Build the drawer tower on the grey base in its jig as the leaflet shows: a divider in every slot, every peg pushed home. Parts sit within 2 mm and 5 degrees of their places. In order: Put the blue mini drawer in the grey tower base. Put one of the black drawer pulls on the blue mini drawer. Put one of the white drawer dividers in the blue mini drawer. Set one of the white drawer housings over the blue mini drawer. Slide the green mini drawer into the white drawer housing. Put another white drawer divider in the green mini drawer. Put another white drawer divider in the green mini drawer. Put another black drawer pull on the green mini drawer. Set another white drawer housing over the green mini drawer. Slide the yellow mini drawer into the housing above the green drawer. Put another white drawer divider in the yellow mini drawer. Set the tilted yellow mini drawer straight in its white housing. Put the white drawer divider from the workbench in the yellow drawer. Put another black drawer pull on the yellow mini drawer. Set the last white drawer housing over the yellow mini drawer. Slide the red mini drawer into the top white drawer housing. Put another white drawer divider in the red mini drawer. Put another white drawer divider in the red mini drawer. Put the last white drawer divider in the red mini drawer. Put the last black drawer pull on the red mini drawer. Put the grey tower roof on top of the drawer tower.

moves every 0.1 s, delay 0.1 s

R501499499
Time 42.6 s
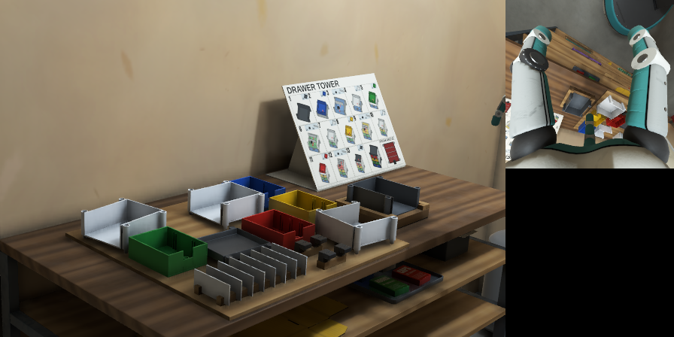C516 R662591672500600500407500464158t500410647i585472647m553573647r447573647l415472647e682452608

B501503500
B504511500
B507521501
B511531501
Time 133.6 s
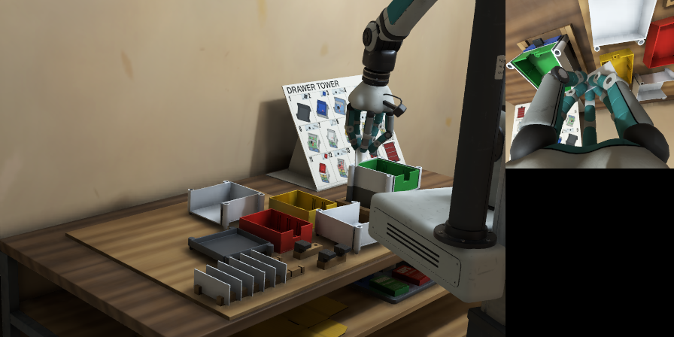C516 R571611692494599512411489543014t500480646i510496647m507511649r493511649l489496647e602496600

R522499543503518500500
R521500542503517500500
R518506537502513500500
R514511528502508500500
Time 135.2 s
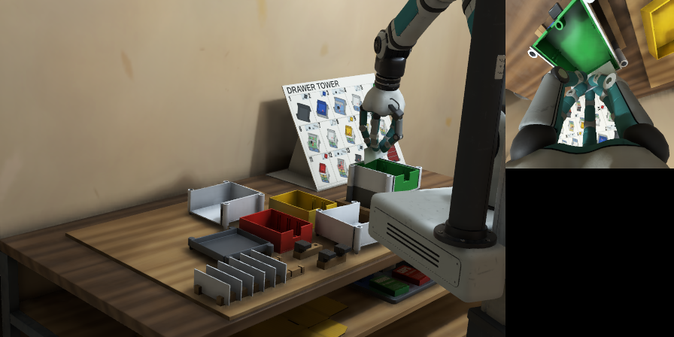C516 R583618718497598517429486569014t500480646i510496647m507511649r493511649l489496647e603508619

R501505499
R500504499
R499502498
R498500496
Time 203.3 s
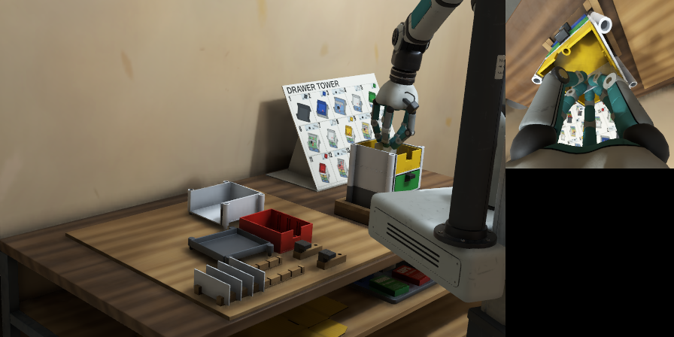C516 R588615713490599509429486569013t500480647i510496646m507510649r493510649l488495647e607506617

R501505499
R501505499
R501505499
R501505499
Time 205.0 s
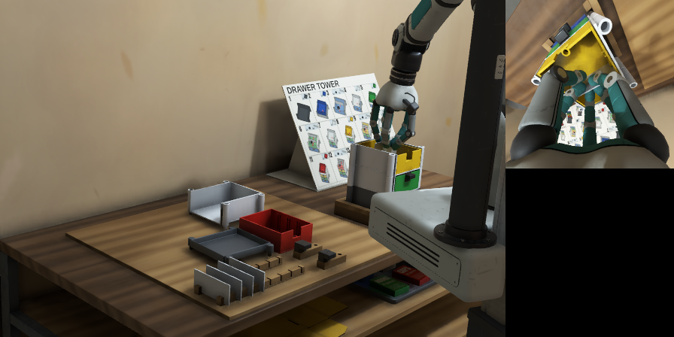C516 R588613712490599509428486568018t500478647i511495646m508512648r492512648l487494647e607506617

R479475471499486499500t500499500i504499500m502503500r498503500
R471492461499485499500t500501500i505499501m502502500r498502500l496499500
R468501456499485499500t500502500m502502499r498503499l497500500
R468502456499484499500t500503500m502502499r498502499
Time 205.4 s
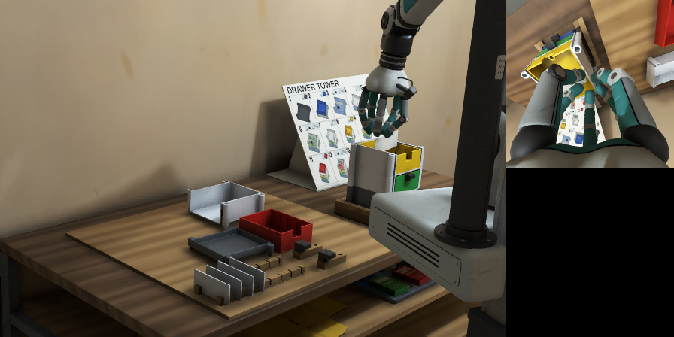C516 R578605698490599506415488552024t500476647i517493646m510515648r489515648l482493647e605499606

R469503456499484499500t500503500i501500500
R469505457499485499500
R469507457499485499500
R470509457499484499500
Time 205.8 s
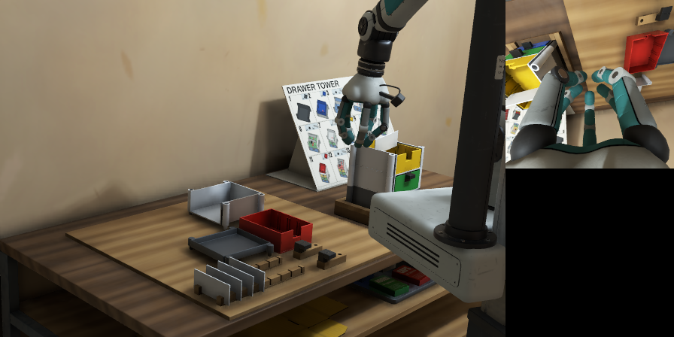C516 R563607678491600503405491530025t500479647i519493647m512517647r487517647l481493647e602494595

R470512457499484499500
R470513458499484499500r501500500
R470513458499484499500
R470513458500484499500
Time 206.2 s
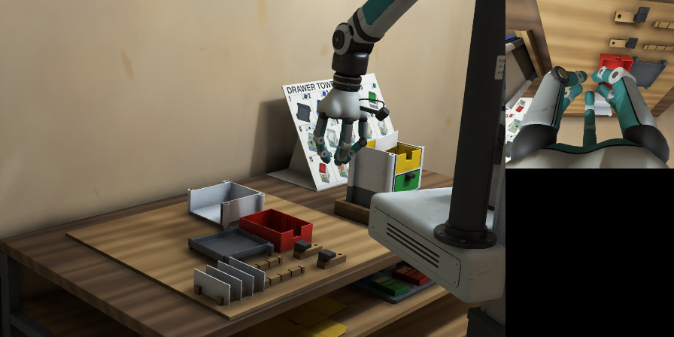C516 R549613659493600501400493505025t500479647i519493646m512517647r488517647l481493647e599492589

R470513458500485499500
R471513458499485499500
R471513458499484499500
R470513458500484500500
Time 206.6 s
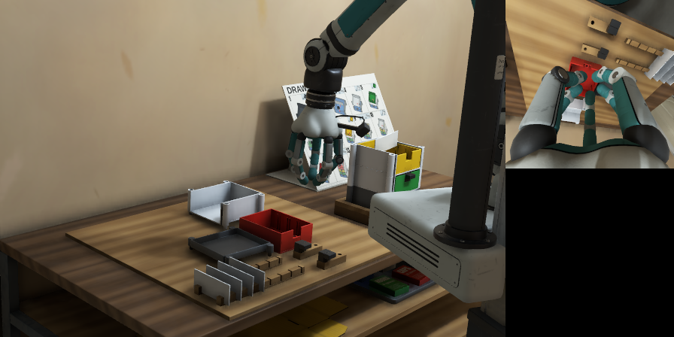C516 R536619640496600499402496481025t500479647i519493646m512517647r488517647l481493647e594492585

R470513458500485500500
R471514458500485499500
R470514458500484499500
R470513458500484500500
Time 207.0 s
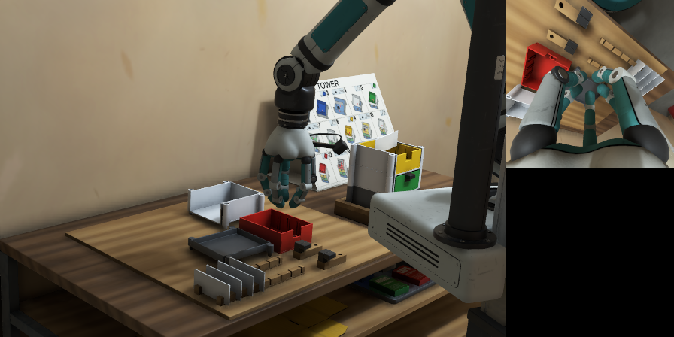C516 R522626622498600499409498458025t500479647i519493646m512517647r488517647l481493647e587493581

R471513458500485500500
R472514459500485500500
R476518467500487500500
R483522476500490500500
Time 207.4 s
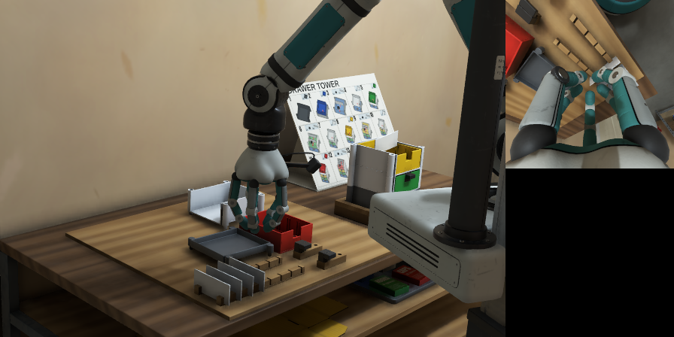C516 R508632603500600500422500438025t500479647i519493646m512517647r488517647l481493647e577496578

R492520487500495500500
R498515495
R501507499
R501501500
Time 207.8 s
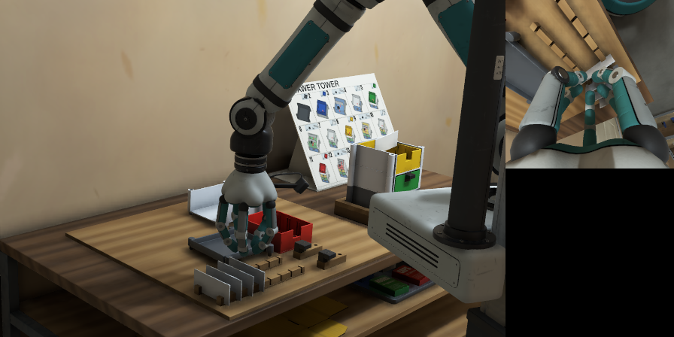C516 R505641598500600500426500433025t500479647i519493646m512517647r488517647l481493647e569501577

hold
hold
hold
R503504498
R504510497500499500500
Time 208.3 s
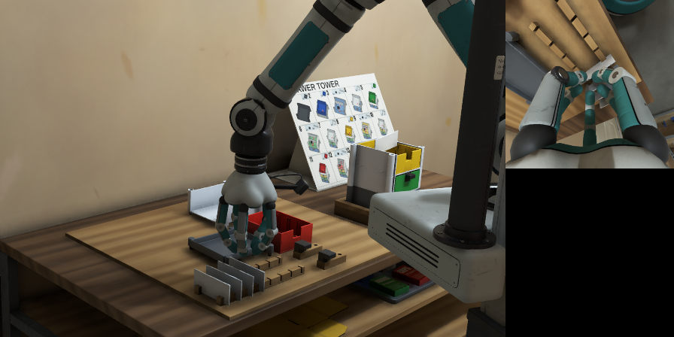C516 R505641598500600500426500433025t500479647i519493646m512517647r488517647l481493647e568501577

R503515497
R503517497500499500500
R502513498
R502508499
